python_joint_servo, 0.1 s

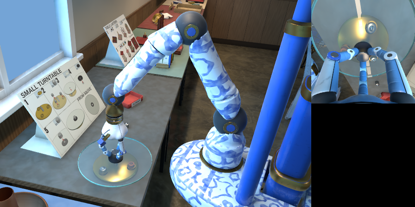R joints -19 24 8 119 -6 38 53, 416 169 75, 0 -1 -100, 92 -39 0, 26, tips 0 -22 146, 18 10 146, -19 10 146. Torso joints 508. Base. Camera -69 815 770, 39 -77 -51, -87 -48 6
arm.servo_j([-0.326, 0.421, 0.140, 2.070, -0.102, 0.665, 0.931])
arm.gripper.move(0.026)
arm.move_thumb(0.000, -0.022, 0.146)
arm.move_index(0.018, 0.010, 0.146)
arm.move_middle(-0.019, 0.010, 0.146)
torso.move(0.508)
base.move(0.000, 0.000, 0.000)

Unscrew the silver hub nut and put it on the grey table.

arm.servo_j([-0.213, 0.425, 0.266, 2.074, -0.174, 0.668, 0.467])
arm.gripper.move(0.012)
arm.move_thumb(0.000, -0.011, 0.141)
arm.move_index(0.005, 0.003, 0.140)
arm.move_middle(-0.004, 0.003, 0.140)
